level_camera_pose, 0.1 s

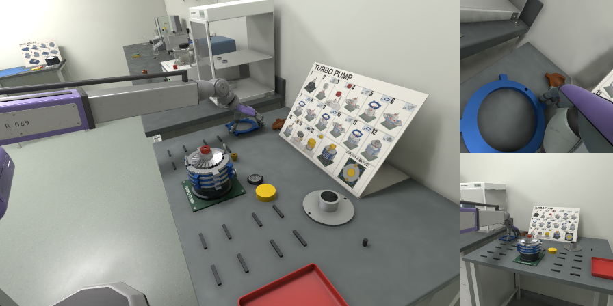R 17 498 954, -4 100 -1, 94 4 33, 93, tips 15 -20 118, 21 113 113, 4 117 116, -13 117 112, -28 111 92. Base. Camera 516, -6 54 84, 99 11 0
R504625489496600499594504533093t500500500i500500500m500500500r500500500l500500500 B500500500

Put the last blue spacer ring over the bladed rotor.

R504626489496600499594504533093t500506502i500495503m500495503r500495504l500495503
